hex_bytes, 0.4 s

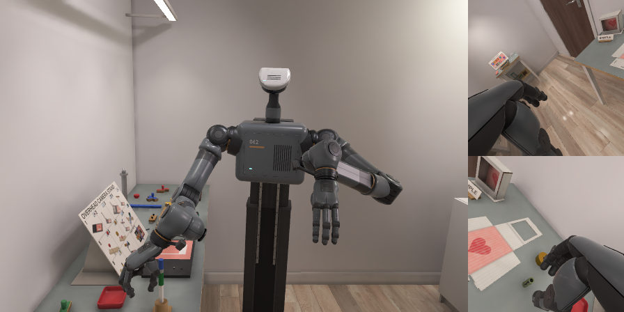R -245 576 882, 1 100 0, -93 1 -36, 36, tips 17 21 123, 26 73 125, 6 73 124, -13 41 66. L 243 381 885, 0 100 0, 14 0 99, 96, tips 17 13 122, 29 -106 123, 6 -107 125, -18 -107 121. Base. Camera 716, 1 20 98, 100 -3 0

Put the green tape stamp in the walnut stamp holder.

525BC891080D7EE9169FA800800800800800800800800800800800800800800800800800800000800800800800800800800800800800800800800800800
